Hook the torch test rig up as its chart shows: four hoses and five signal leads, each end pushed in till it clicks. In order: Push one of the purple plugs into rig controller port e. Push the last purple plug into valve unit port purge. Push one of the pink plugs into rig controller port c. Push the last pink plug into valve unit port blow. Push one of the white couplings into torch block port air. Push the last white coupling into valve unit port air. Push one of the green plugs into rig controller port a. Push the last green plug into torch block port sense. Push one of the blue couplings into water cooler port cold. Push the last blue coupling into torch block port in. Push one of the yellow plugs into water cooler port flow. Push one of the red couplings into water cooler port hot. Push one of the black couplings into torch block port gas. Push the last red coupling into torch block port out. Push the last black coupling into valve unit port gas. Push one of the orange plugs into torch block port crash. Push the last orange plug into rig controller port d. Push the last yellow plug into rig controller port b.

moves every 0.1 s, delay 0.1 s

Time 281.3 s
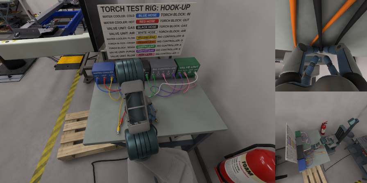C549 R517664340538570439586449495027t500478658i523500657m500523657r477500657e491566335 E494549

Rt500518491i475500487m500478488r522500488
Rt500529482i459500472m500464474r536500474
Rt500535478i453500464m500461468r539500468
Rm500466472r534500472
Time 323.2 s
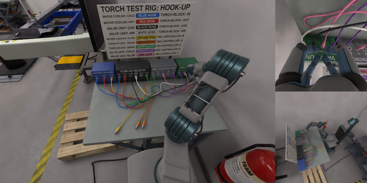C549 R597637426486575565416456533023t500476656i522500656m500518654r482500654e571557333 E494549

R456489458487470487500i502500501m500505502r495500502
R456492459487468488500t500499500
R457495459487467490500
R455497459487466492500
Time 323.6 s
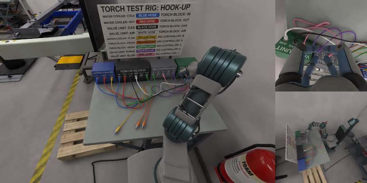C549 R580633407481587545402478501032t500474657i526500657m500525657r475500657e558550323 E494549

R455498459487465493500
R455499459488465495500
R454501459488465497500
R454503460489465500500
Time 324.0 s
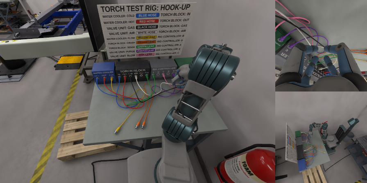C549 R561632388476595519411486457033t500474657i526500657m500526657r474500657e549548316 E494549

R454504460489465502500
R454505460490464504500
R454506460490464506500e489500502
R454508461490465508500
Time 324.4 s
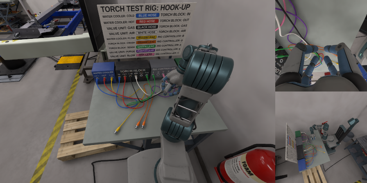C549 R542633370472596491443476422033t500474657i526500657m500526657r474500657e543547313 E494549

R454509461490466510500
R455511461490467512500
R455513461491468514500
R454517461491469516500
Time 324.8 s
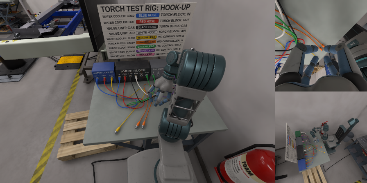C549 R524637352472589464490460409033t500474657i526500657m500526657r474500657e539547315 E494549

R455520462491471517500
R459523465493478515500
R465525470496486511500e493505522
R477524479498493506500e498505519
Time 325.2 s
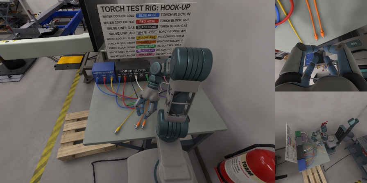C549 R506645335472577443535452419033t500474657i526500657m500526657r474500657e536549324 E494549

R489521489499497502500e501505516
R495513496
R498505499
hold
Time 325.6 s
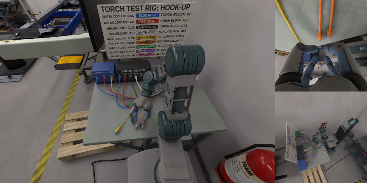C549 R499653329473574438543452423033t500474657i526500657m500526657r474500657e535551331 E494549

hold
hold
hold
hold
R501506505498503502500
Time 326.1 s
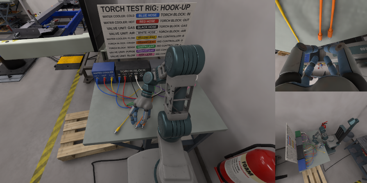C549 R499653329473574439543452423033t500474657i526500657m500526657r474500657e535551331 E494549

R501513510496506503500e510511526
R502517511496506502500e512515529
R502517508497504502500e510514524
R500514504e506510516
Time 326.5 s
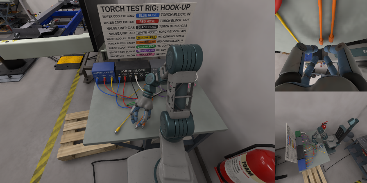C549 R499658332467571437539450423033t500474657i526500657m500526657r474500657e537555339 E494549

R499509502e503506509
R498504501500501500500e501503504
R497502501i502500501e500502502
R498503501i503500501e500502502
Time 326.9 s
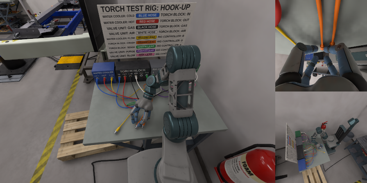C549 R499662334465569437538449423033t500474657i524500657m500526657r474500657e539558345 E494549

R501505500i504500501
R502506499i505500502
R501507499i508500503
Ri511500504
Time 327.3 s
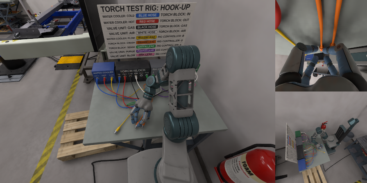C549 R499663334465570437538449423033t500474657i519500654m500526657r474500657e539558346 E494549

Ri515500505
Ri518500506
Ri520500507
Rt500499501i521500507
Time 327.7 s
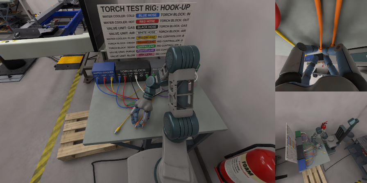C549 R499663334466570437538449423033t500474657i517500654m500526657r474500657e539558345 E494549

Ri523500507
Ri525500508
Ri526500508
Rt500504500i516500507m500496500r503500500
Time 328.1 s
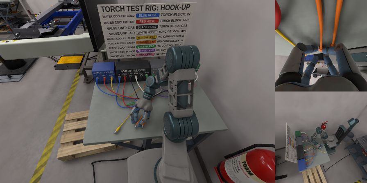C549 R499663334466570437538449422033t500474658i519500655m500526657r474500657e539558345 E494549

R501504499t500513500i498500504m500488500r511500500
R501503499i496500503r511500500
Rt500507497i495500498m500490496r509500496
Rt500520488i475500485m500474484r526500484
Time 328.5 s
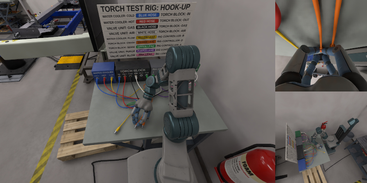C549 R499663334466570437538449422016t500482659i516500657m500516658r483500657e539558345 E494549

Rt500531480i460500471m500462471r538500472
Rt500531479i458500467m500465471r536500472
Rt500531479i457500465m500466471
hold
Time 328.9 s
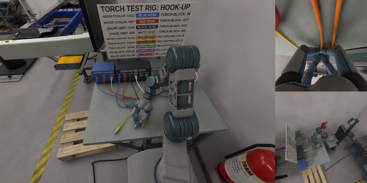C549 R499663334465570437538449423005t500484657i515500657m500508653r491500653e539559346 E494549

R500500500t500527483i462500471m500471477r529500477
R500499500t500512492i481500487m500490492r511500492
R500498499t500495499i504500498m500511502r490500502
R500497499t500490501i512500501m500518504r483500504
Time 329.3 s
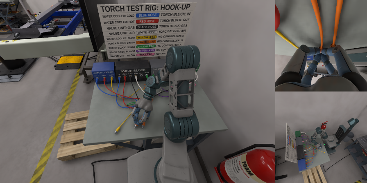C549 R499663334465569437538449423006t500484656i514500656m500509653r490500653e539559346 E494549

R500493500t500488502i514500502
R500486500t500492502i511500503m500511503
R498478496t500498500i504500501
R494473489
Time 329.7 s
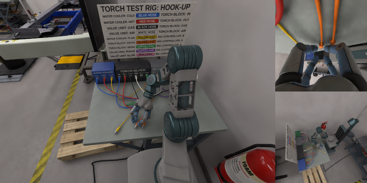C549 R499658334465570437538449422034t500473658i527500658m500525657r475500657e540557343 E494549

R494478489t500501500i499500500
R497489495
hold
hold
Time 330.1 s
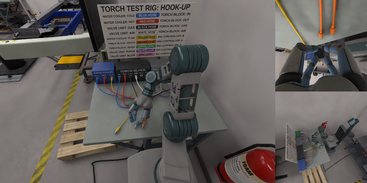C549 R497651330465570438538449422034t500474658i526500658m500526657r474500657e540553335 E494549

hold
hold
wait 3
R501507502
R503514505500501500500
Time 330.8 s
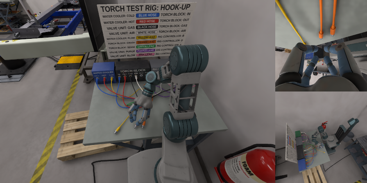C549 R497651331465569437538449423034t500474658i526500658m500526657r474500657e540553336 E494549

R504519506500502500500
R504520506500503500500
R503519504
R501516503
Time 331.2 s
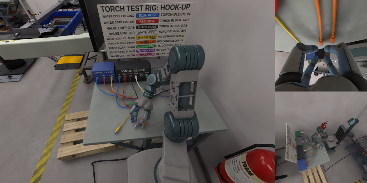C549 R498658333463569438536449422034t500474658i526500658m500526657r474500657e540556342 E494549

R500511501
R500508500501500499500
R500506500i508500503
Ri512500504
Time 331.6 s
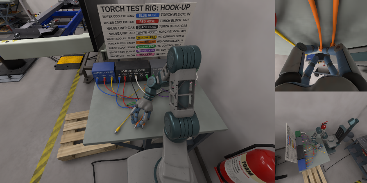C549 R499663334464570438535449422034t500474658i517500654m500526657r474500657e540558345 E494549

Ri515500505
Ri516500505
Ri518500506
Ri520500506
Rt500498500i522500506
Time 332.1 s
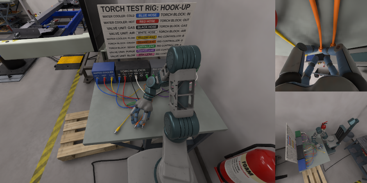C549 R499663334464570439535449421033t500474657i517500654m500526657r474500657e539558345 E494549

Rt500511500i499500504m500489500r511500500
R501503500i496500503
R501502500t500509500i498500503m500491500r508500500e506504504
Rt500508494i490500494m500487492r513500492
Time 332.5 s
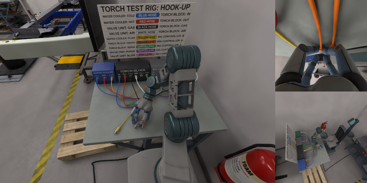C549 R499663334465571439535449421021t500480658i516500656m500519658r481500657e539558345 E494549

Rt500519486i474500480m500473480r526500480
Rt500526480i465500470m500467471r533500471
Rt500526482i465500471m500472476r528500476
R500500499
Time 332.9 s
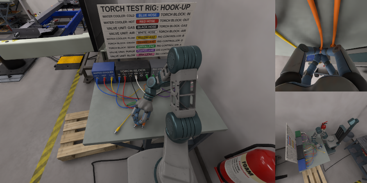C549 R499663334464570438535449422007t500483655i514500655m500509651r492500651e541559345 E494549

Rt500522486i468500474m500476480r524500481
R500498499t500512493i482500487m500489492r510500492
R500497500t500498500i503500499m500509503r491500503
R500497500t500491503i512500503m500517506r483500507
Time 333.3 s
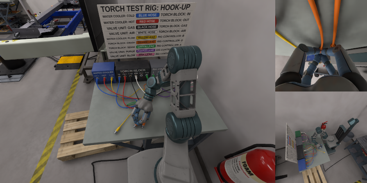C549 R499663333464570438535449422008t500483655i514500655m500509651r491500651e541559345 E494549

R500494500t500490504i513500504m500516506
R500487500i511500503r489500504
R499480497t500498500i504500501
R495474491
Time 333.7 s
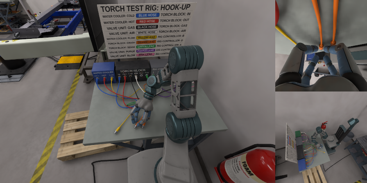C549 R499660333463570438535449421032t500473658i526500658m500524657r476500657e541557343 E494549

R493476489
R495487493
hold
hold
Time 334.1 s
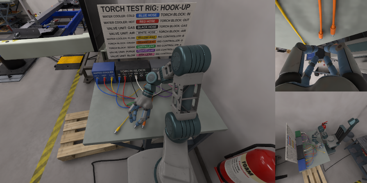C549 R497651330463570439535450421034t500474657i526500657m500526657r474500657e541553335 E494549

hold
hold
hold
hold
hold
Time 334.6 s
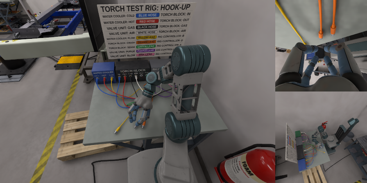C549 R497651330463570438535449422034t500474657i526500657m500526657r474500657e541553336 E494549

hold
R502506503
R503513506500501500500
R504518507
R504521506500501500500
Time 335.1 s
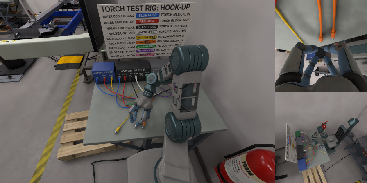C549 R497655332463569438535449421034t500474657i526500657m500526657r474500657e541554338 E494549

R503519504500501500500
R501516503
R501511501
R500508500
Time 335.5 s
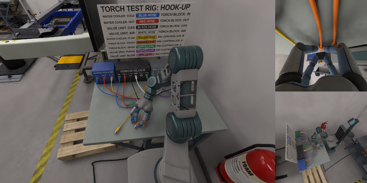C549 R498662333462569438534449421034t500474657i523500656m500526657r474500657e541558345 E494549

Ri506500502
Ri509500503
Rt500499501i512500504
Ri513500505
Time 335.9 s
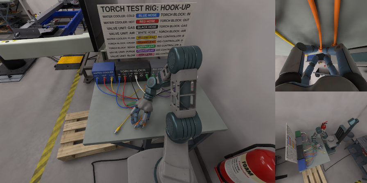C549 R498663334463570439534449421033t500474657i518500654m500526657r474500657e541559345 E494549

Ri515500505
Rt500499501i516500505
Ri517500505
Ri518500505
